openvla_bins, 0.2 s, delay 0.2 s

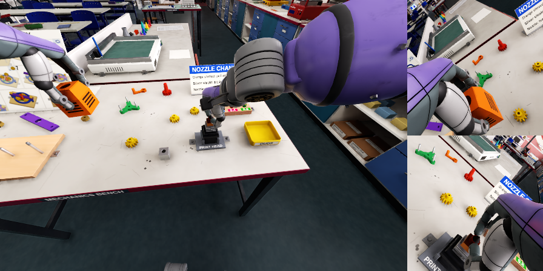R 23 -47 418, -3 61 80, -37 -75 55, 7, tips 17 30 106, 19 61 108, 6 43 64, -10 41 57. L -281 -87 304, 0 66 75, 12 74 -66, 45, tips 15 -18 124, 24 -78 125, 6 -78 125, -10 -44 55. Camera 378, 0 -66 -75

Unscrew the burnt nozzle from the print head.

129 129 128 128 184 191 26 128 128 128 128 128 128 128 128 132 128 127 133 128 128 128 128 128 128 78 128 128 128 128 128 128 128 128 128 128 128 128
